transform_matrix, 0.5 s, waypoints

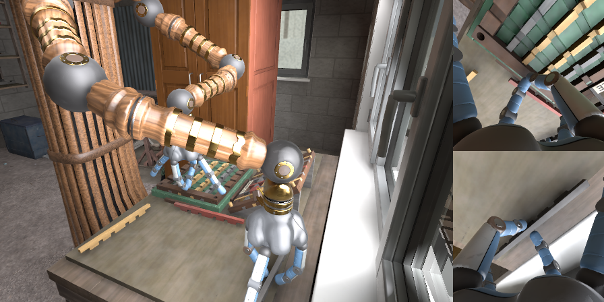R 787 -423 38, 0 0 -100, 98 -18 0, 16, tips 0 -18 179, 146 0 158, 0 18 179, -146 0 158. L 447 -179 78, 0 0 -100, 10 99 0, 0, tips 0 7 178, 141 0 162, 0 -7 178, -136 0 166. Base. Camera 845 -893 531, -31 87 -38, 94 33 -1
right matrix: 0.181 0.983 -0.004 0.787 0.983 -0.181 -0.002 -0.423 -0.003 -0.003 -1.000 0.038; gripper: 0.016; thumb: 0.000 -0.018 0.179; index: 0.146 0.000 0.158; middle: 0.000 0.018 0.179; ring: -0.146 0.000 0.158
left matrix: -0.995 0.103 0.002 0.447 0.103 0.995 0.000 -0.179 -0.002 0.000 -1.000 0.078; gripper: 0.000; thumb: 0.000 0.007 0.178; index: 0.141 0.000 0.162; middle: 0.000 -0.007 0.178; ring: -0.136 0.000 0.166
base: 0.000 0.000 0.000

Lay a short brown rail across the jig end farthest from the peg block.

right matrix: 0.181 0.983 -0.003 0.787 0.983 -0.181 -0.002 -0.423 -0.002 -0.003 -1.000 0.039; thumb: 0.000 -0.017 0.179; index: 0.145 0.000 0.159; middle: 0.000 0.017 0.179
left matrix: -0.995 0.102 0.003 0.447 0.102 0.995 0.000 -0.178 -0.003 0.000 -1.000 0.063; thumb: 0.000 -0.002 0.172; index: 0.128 0.000 0.170; middle: 0.000 0.008 0.168; ring: -0.135 0.000 0.166
